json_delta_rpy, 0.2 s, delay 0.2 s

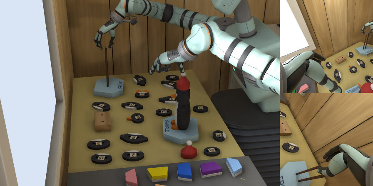R 664 -193 218, 10 -5 -99, 94 34 8, 27, tips 12 19 105, 18 59 105, 4 59 105. L 465 269 291, 0 -50 -87, -100 0 0, 61, tips 13 11 103, 13 -89 104, 5 -36 63. Base. Camera 625 1424 805, -6 -89 -45, -100 8 -2

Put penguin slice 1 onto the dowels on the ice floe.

{"right": {"grip": 0.63, "thumb": {"thumb_x": 0.4, "thumb_y": -18.4, "thumb_z": -1.8}, "index": {"index_x": -3.1, "index_y": 16.0, "index_z": -1.7}, "middle": {"middle_x": 1.0, "middle_y": -13.9, "middle_z": -25.6}}, "left": {"grip": 0.76}}
